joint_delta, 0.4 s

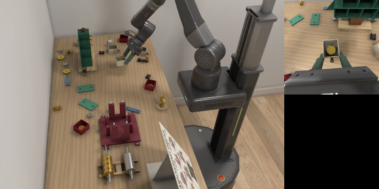R joints 47 44 99 66 33 -112, 441 -284 80, 59 9 -80, 15 -99 0, 49. Torso joints 487. Base. Camera 627 1134 1097, -15 -73 -67, -98 19 2

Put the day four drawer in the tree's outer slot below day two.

R447508390410490701497 B500500500
